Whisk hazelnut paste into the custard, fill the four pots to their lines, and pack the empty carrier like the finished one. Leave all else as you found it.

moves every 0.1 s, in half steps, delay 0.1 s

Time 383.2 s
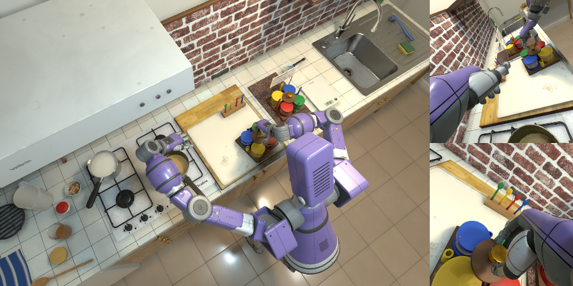C567 R569817396501600500453500588032t512523624i524570625m507570625r490541558e650784399 L467779359508600505435509424000t565405580i523420605m505416611r487421606e490750287

R501500501500394500500i500502500m500502500e582502485
R501500501501388501500t501498500i500501500
R500498503500390503500r500500502
R500500503499392501500m500501500r500500505
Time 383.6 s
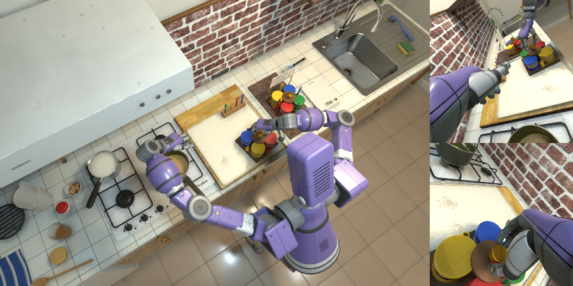C567 R569817396501600501406500534037t513521624i524573625m507572625r490541558e664785396 L467778359508600505435509424000t565405580i523420605m505416611r487421606e490750287

R500500503499388501500t501499500r500499506
R499500501500386500500r500500506
R499500501500384500500
R499500499500382500500
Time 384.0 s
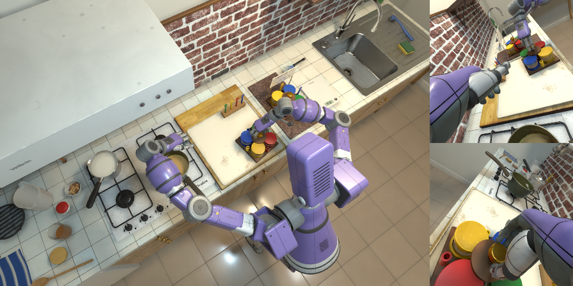C567 R569817396500600501411501455038t514520624i524573625m507573625r490540564e661787397 L467778359508600505435509424000t565405580i523420605m505416611r487421606e490750287

R499500499499406501500t501506500i500495500m500496500r500500501e421496510
R499500499499440501500t501510500i500490500m500490500
Rt501504500i500499500m500499500
R501500499501502499500t501509498i499498499m500498499r500500498
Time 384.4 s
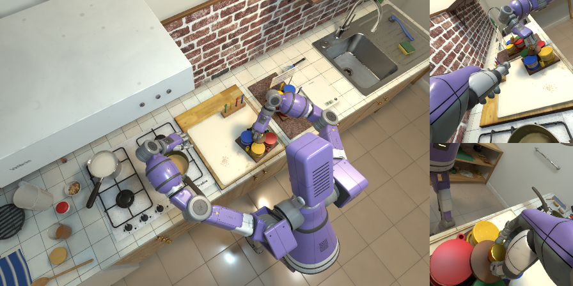C567 R569817396499600499449499414029t515524625i524569626m507568625r490540566e646788399 L467779359508600505435509424000t565405580i523420605m505416611r487421606e490750287

R501500501501536499500t501516496i499495498m499497498r500500497
R500500500501578499500t501516496i499493498m499494498
R500500500503606500500t502516496i499491498m500493498r500500497
R501500499501616501500t502516496r500500497e586486486
